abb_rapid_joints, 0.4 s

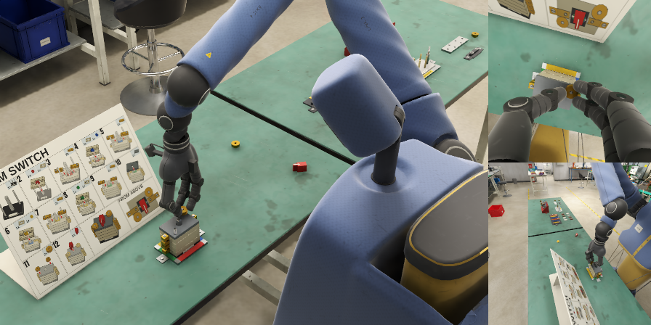R joints 132 11 -118 123 -52 25 -86, 555 74 106, -1 0 -100, 28 -96 0, 10, tips 0 -17 176, 15 15 178, -15 16 178. Torso joints 559. Base. Camera -477 835 1236, 57 -54 -62, -69 -73 0
MoveAbsJ [132.1,10.6,-117.5,122.7,-52.3,25.4,-85.8], vmax, fine, tool0;
g_MoveTo 9.5;
Set_thumb [0.0,-16.7,176.2];
Set_index [15.2,15.1,177.7];
Set_middle [-15.2,15.6,177.7];
Set_torso [558.6];
Set_base [0.0,0.0,0.0];

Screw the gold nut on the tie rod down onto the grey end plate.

MoveAbsJ [129.0,11.9,-114.4,122.2,-56.5,24.7,-41.6], vmax, fine, tool0;
g_MoveTo 3.1;
Set_thumb [0.0,-12.7,174.2];
Set_index [15.2,12.1,176.7];
Set_middle [-15.2,12.6,176.6];
Set_base [0.0,0.1,0.0];
